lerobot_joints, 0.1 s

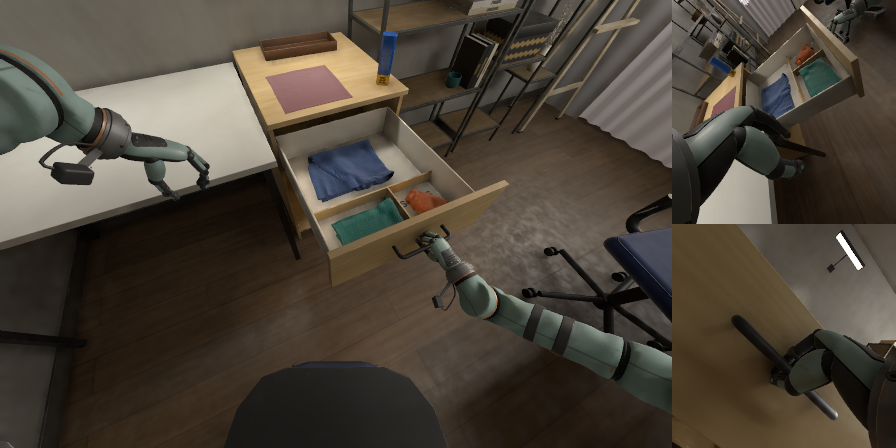R joints 21 62 -51 105 -81 -40 153, 509 -233 681, 70 32 -64, 58 26 77, 0, tips 12 31 104, 17 37 103, 4 36 102. L joints 60 87 -29 118 121 -84 26, 486 266 923, -10 10 -99, -70 70 14, 35, tips 13 -15 104, 18 -63 105, 4 -63 105. Torso joints 139. Base. Head 0 42. Camera 215 -2 1231, 53 0 -85, 0 -100 0
{"right_j1.pos": 21.2, "right_j2.pos": 62.3, "right_j3.pos": -50.7, "right_j4.pos": 104.8, "right_j5.pos": -80.7, "right_j6.pos": -39.9, "right_j7.pos": 153.0, "right_grip.pos": 0, "right_thumb_x.pos": 12.2, "right_thumb_y.pos": 30.8, "right_thumb_z.pos": 103.5, "right_index_x.pos": 17.2, "right_index_y.pos": 37.2, "right_index_z.pos": 102.6, "right_middle_x.pos": 4.3, "right_middle_y.pos": 35.8, "right_middle_z.pos": 102.1, "left_j1.pos": 59.5, "left_j2.pos": 87.4, "left_j3.pos": -28.8, "left_j4.pos": 118.5, "left_j5.pos": 120.7, "left_j6.pos": -84.1, "left_j7.pos": 26.5, "left_grip.pos": 43, "left_thumb_x.pos": 12.6, "left_thumb_y.pos": -15.5, "left_thumb_z.pos": 104.4, "left_index_x.pos": 17.7, "left_index_y.pos": -62.9, "left_index_z.pos": 105.0, "left_middle_x.pos": 3.8, "left_middle_y.pos": -63.0, "left_middle_z.pos": 105.1, "t1.pos": 139.0, "forward.pos": 0.0, "left.pos": 0.0, "turn_left.pos": 0.0, "pan.pos": -0.1, "tilt.pos": 41.9}

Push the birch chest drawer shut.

{"right_j1.pos": 21.6, "right_j2.pos": 62.6, "right_j3.pos": -50.3, "right_j4.pos": 105.6, "right_j5.pos": -78.7, "right_j6.pos": -38.7, "right_j7.pos": 150.7, "right_grip.pos": 0, "right_thumb_x.pos": 12.2, "right_thumb_y.pos": 33.8, "right_thumb_z.pos": 102.5, "right_index_x.pos": 18.2, "right_index_y.pos": 44.1, "right_index_z.pos": 104.5, "right_middle_x.pos": 3.3, "right_middle_y.pos": 40.8, "right_middle_z.pos": 104.1, "left_j1.pos": 59.0, "left_j2.pos": 87.5, "left_j3.pos": -28.7, "left_j4.pos": 118.4, "left_j5.pos": 120.6, "left_j6.pos": -83.7, "left_j7.pos": 26.1, "left_grip.pos": 43, "left_thumb_x.pos": 12.5, "left_thumb_y.pos": -15.6, "left_thumb_z.pos": 104.4, "left_index_x.pos": 18.0, "left_index_y.pos": -63.1, "left_index_z.pos": 105.2, "left_middle_x.pos": 3.8, "left_middle_y.pos": -62.9, "left_middle_z.pos": 105.1, "t1.pos": 139.9, "forward.pos": 6.6, "left.pos": 2.7, "turn_left.pos": 0.0, "pan.pos": -0.1, "tilt.pos": 41.9}
